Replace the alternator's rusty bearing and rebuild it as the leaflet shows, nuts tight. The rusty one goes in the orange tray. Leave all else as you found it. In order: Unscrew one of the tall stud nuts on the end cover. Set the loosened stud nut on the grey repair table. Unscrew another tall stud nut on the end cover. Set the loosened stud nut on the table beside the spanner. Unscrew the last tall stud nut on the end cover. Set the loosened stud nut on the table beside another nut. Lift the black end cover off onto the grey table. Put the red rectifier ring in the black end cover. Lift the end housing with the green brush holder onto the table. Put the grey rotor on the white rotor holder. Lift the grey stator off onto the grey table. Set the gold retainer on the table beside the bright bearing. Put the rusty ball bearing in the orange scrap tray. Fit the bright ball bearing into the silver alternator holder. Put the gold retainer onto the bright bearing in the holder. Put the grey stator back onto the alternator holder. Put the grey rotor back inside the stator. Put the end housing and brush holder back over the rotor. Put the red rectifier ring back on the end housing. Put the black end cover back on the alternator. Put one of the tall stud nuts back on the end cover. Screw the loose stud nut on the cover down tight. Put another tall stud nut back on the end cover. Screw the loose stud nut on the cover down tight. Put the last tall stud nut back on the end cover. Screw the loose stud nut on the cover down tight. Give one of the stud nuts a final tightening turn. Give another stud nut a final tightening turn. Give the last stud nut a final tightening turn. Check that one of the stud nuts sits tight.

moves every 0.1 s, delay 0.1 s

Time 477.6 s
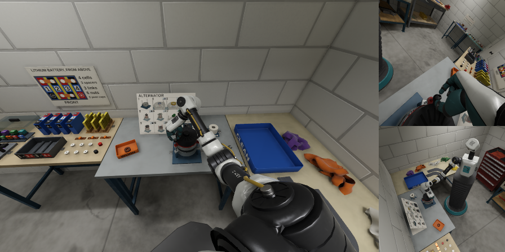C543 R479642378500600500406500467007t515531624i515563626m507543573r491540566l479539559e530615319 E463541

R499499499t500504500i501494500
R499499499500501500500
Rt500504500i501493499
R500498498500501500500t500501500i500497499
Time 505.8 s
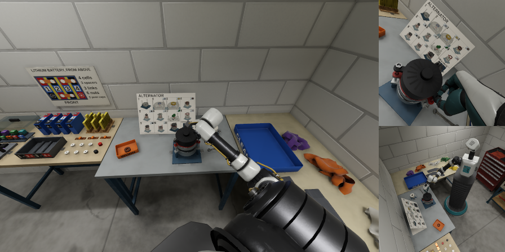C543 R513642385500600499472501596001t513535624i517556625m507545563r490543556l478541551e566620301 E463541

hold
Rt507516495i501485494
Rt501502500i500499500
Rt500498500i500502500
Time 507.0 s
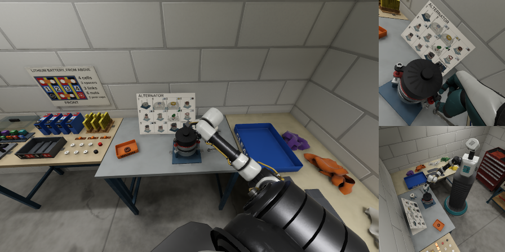C543 R513640384499600499472500596008t514530624i516563626m507543569r490541561l479539556e567619302 E463541

R496465488t500489500i499512499m499501503r500500504l500500502
R494462479t500491500
R491467468m500500502r500500502l501499503
R489474461500500499500l500500502
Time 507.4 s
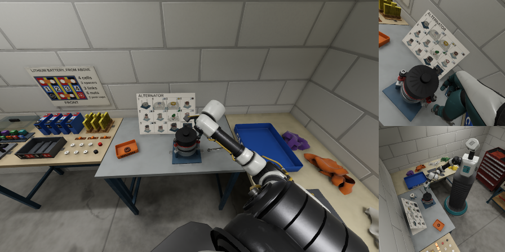C543 R511626377499600500472500596025t514520624i515574625m506544573r490541565l478539558e571615305 E463541

R488479458r500499501
R488482462m500499501l500500501
R491487471r500500501
R493492481
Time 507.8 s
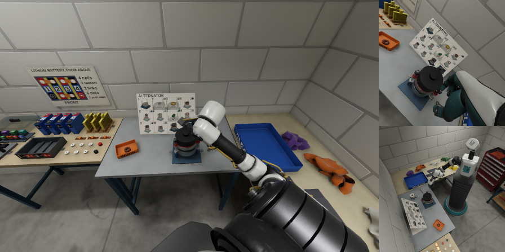C543 R507619363500600500472500596025t514519624i515575625m506544574r490540566l478539560e568619303 E463541

R496496491
R497498497500500500500
hold
hold
hold
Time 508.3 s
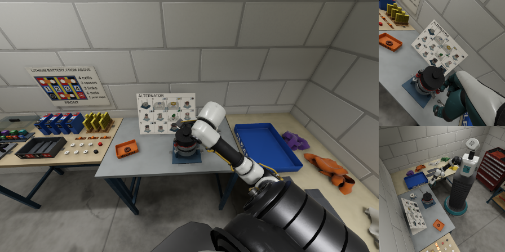C543 R506619360500600500472500596025t514519624i515575625m506543574r490540566l478539560e566620302 E463541

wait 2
R497500500
hold
R497499499
hold
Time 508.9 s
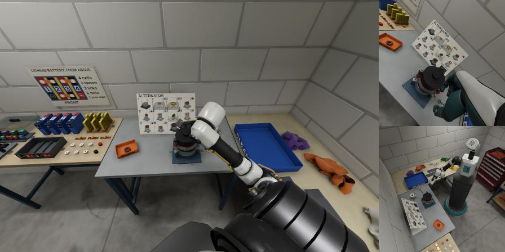C543 R506619360500600500472500596025t514519624i515575625m506543574r490540566l478539560e564621301 E463541

hold
hold
hold
hold
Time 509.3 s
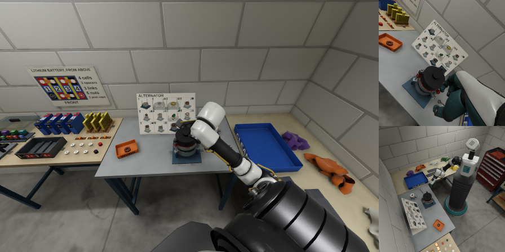C543 R506619360500600500472500596025t514519624i515575625m506543574r490540566l478539560e564621301 E463541

hold
hold
hold
hold
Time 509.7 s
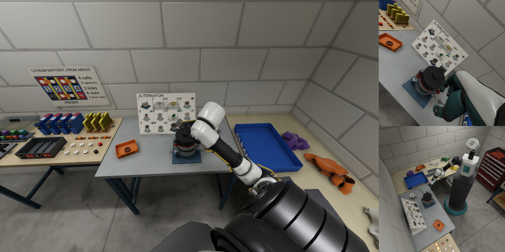C543 R506619360500600500472500596025t514519624i515575625m506543574r490540566l478539560e564621301 E463541

hold
hold
hold
hold
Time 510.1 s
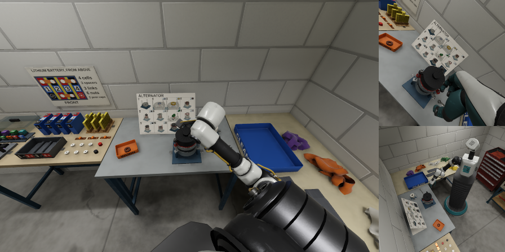C543 R506619360500600500472500596025t514519624i515575625m506543574r490540566l478539560e564621301 E463541

done
